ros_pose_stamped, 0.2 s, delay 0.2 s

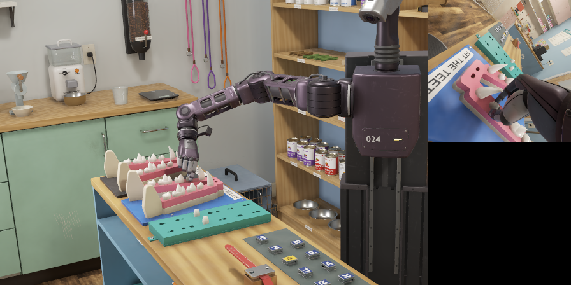R -13 -595 68, 9 -17 -98, 88 47 0, 7, tips 13 24 104, 13 49 105, 5 37 58, -8 35 51, -18 33 46. Base. Camera 1787 19 712, -92 -27 -27, -27 96 -5
pose: {position: {x: -0.0131, y: -0.5951, z: 0.0683}, orientation: {x: 0.513, y: 0.853, z: -0.050, w: 0.081}}
gripper: {position: 0.0068}
thumb: {thumb_x: 0.0130, thumb_y: 0.0235, thumb_z: 0.1040}
index: {index_x: 0.0134, index_y: 0.0491, index_z: 0.1054}
middle: {middle_x: 0.0052, middle_y: 0.0367, middle_z: 0.0576}
ring: {ring_x: -0.0084, ring_y: 0.0347, ring_z: 0.0511}
little: {little_x: -0.0181, little_y: 0.0333, little_z: 0.0464}
base: {forward: 0.0000, left: 0.0000, turn_left: 0.000}

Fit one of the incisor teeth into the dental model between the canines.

pose: {position: {x: -0.0114, y: -0.5943, z: 0.0820}, orientation: {x: 0.513, y: 0.853, z: -0.050, w: 0.081}}
gripper: {position: 0.0134}
thumb: {thumb_x: 0.0127, thumb_y: 0.0208, thumb_z: 0.1041}
index: {index_x: 0.0123, index_y: 0.0581, index_z: 0.1055}
middle: {middle_x: 0.0052, middle_y: 0.0357, middle_z: 0.0607}
ring: {ring_x: -0.0084, ring_y: 0.0337, ring_z: 0.0542}
little: {little_x: -0.0181, little_y: 0.0333, little_z: 0.0474}
base: {forward: -0.0001, left: 0.0001, turn_left: 0.000}
